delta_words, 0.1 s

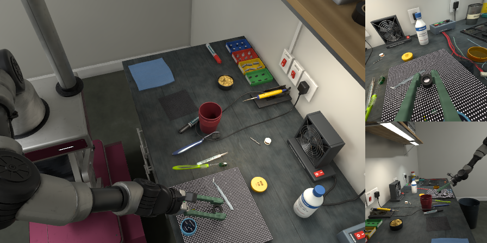R 115 875 326, 82 57 9, 10 1 -99, 27. Camera 919, 1 80 60, 100 -1 0

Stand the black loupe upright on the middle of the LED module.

R right 1 down 6 away 1 tipaway 0 close 26
